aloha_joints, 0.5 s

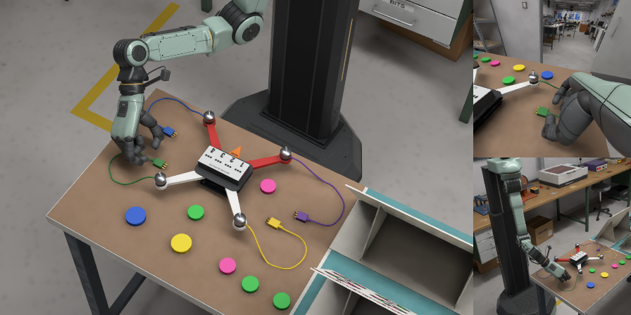R joints 20 15 95 37 -82 -8, 642 -25 24, -2 50 -87, 100 4 0, 14, tips 22 33 129, 23 80 130, 8 52 90, -13 48 80. Torso joints 663. Camera 1480 810 1650, -48 -33 -81, -57 82 0
[0.348, 0.257, 1.665, 0.645, -1.430, -0.136, 0.12, 0.022, 0.033, 0.129, 0.023, 0.080, 0.130, 0.008, 0.052, 0.090, -0.013, 0.048, 0.080, 0.663]

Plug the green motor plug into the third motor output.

[0.330, 0.243, 1.620, 0.647, -1.378, -0.166, 0.04, 0.022, 0.038, 0.129, 0.025, 0.071, 0.131, 0.008, 0.053, 0.090, -0.013, 0.048, 0.080, 0.663]
